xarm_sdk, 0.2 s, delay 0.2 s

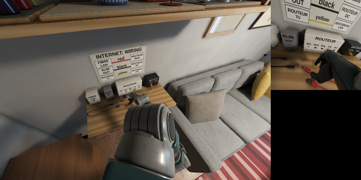R 232 -485 66, 37 7 -93, 28 -96 4, 13, tips 15 27 124, 15 67 126, 6 43 74, -10 40 66, -21 39 60. Base. Head -75 48. Camera 70 -80 690, 17 -65 -74, -97 -26 0
arm.set_servo_cartesian([231.5, -484.6, 66.2, 177.7, -22.2, 17.0])
arm.set_gripper_position(118)
arm.move_thumb(15.0, 26.8, 124.4)
arm.move_index(14.9, 67.1, 125.5)
arm.move_middle(6.2, 43.3, 74.2)
arm.move_ring(-9.6, 40.4, 66.2)
arm.move_little(-21.1, 38.9, 59.8)
base.move(0.0, 0.0, 0.0)
head.move(-75.0, 47.9)

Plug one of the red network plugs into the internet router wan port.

arm.set_servo_cartesian([234.2, -483.4, 50.1, 179.9, -23.4, 13.3])
arm.set_gripper_position(119)
arm.move_thumb(14.5, 26.6, 124.4)
arm.move_index(14.7, 67.2, 125.1)
arm.move_middle(6.2, 43.6, 73.8)
arm.move_ring(-9.6, 40.5, 66.2)
arm.move_little(-21.3, 39.3, 59.4)
base.move(0.1, -0.1, 0.0)
